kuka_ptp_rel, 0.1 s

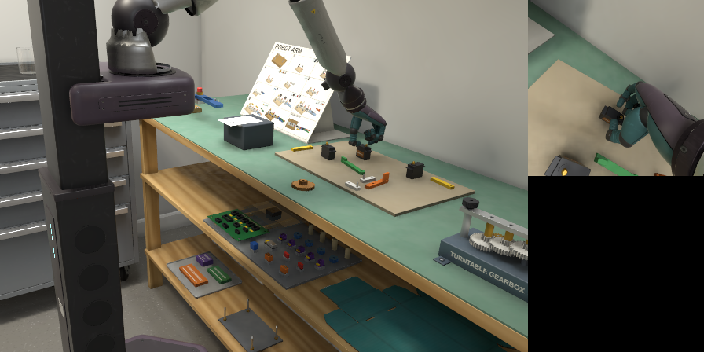R joints 9 63 2 83 14 -4 -16, 677 -71 891, 0 -1 -100, 99 -13 0, 15, tips 17 26 107, 17 68 108, 7 43 74, -10 40 66, -21 39 60. Torso joints 816. Base. Camera -303 -1023 1301, 52 78 -36, 84 -55 4

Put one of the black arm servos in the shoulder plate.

GRIP(14.8)
